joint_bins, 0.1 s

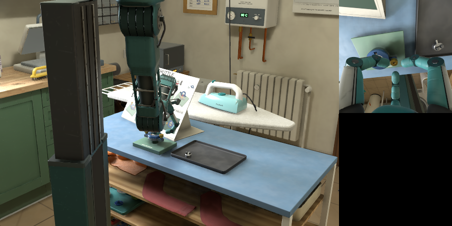R joints -87 12 95 17 -71 155, 71 433 76, -1 0 -100, 37 -93 0, 29, tips 0 -23 136, 20 11 136, -20 11 136. Torso joints 812. Base. Camera 307 -1081 691, -13 94 -32, 99 14 1

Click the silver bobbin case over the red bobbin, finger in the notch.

139 127 135 141 115 110 56 128 128 128 128 128 128 128 128 128 128 128 128 128
